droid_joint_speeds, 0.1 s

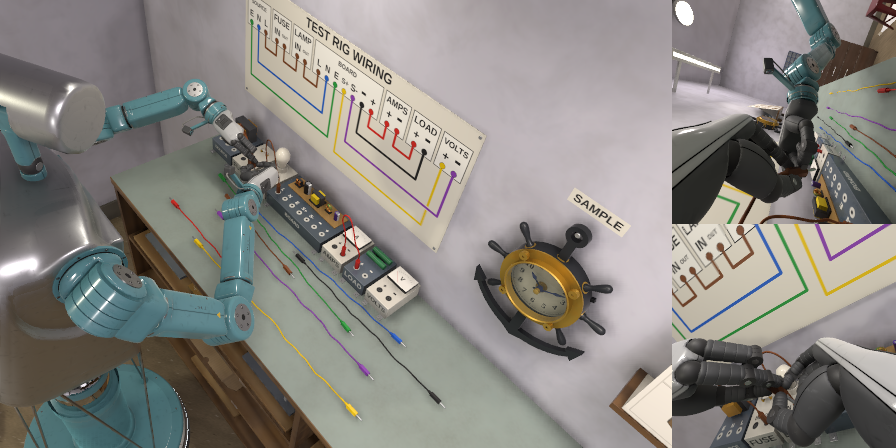R joints 46 9 -52 87 5 -32 110, 599 101 165, 25 92 -31, 97 -26 0, 1, tips 18 34 106, 19 56 108, 6 45 64. L joints 58 30 -36 74 110 -64 -93, 596 104 188, 41 -54 -74, 22 84 -49, 2, tips 15 -32 124, 16 -56 126, 7 -44 75. Torso joints 296. Base. Camera -46 -777 1136, 52 44 -73, 74 -66 13

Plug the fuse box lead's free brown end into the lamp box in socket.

[0.00, 0.00, 0.00, 0.00, 0.00, 0.00, 0.00, 1.00, 0.000, 0.000, 0.000, 0.000, 0.000, 0.000, 0.000, 0.000, 0.000, 0.00, 0.00, 0.00, 0.00, 0.00, 0.00, 0.00, 1.00, 0.005, -0.030, -0.010, 0.006, 0.029, -0.013, 0.000, 0.000, 0.000, 0.000, 0.000, 0.000, 0.00]
